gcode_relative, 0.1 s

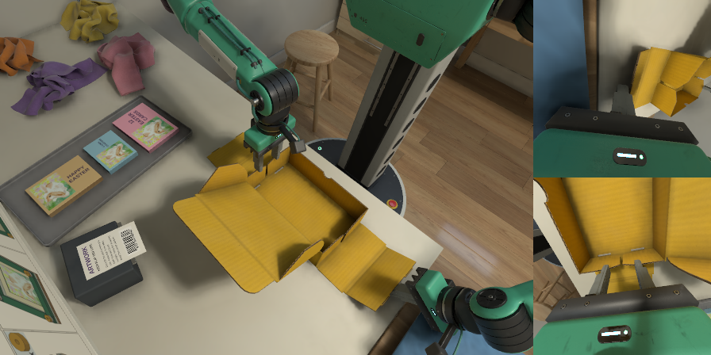R 489 -27 79, 1 0 -100, 100 -1 1, 46. L 497 362 23, -1 -58 -82, -2 -81 58, 0. Base. Camera 842 288 710, -42 -37 -83, -71 70 5

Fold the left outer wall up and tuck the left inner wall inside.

T1 G91 G1 X-0.3 Y0.2 Z0.2 A0.0 B0.0 C0.0 S46.0
T2 G91 G1 X-0.9 Y-14.8 Z1.5
M100 (base) 0.0 0.2 0.0
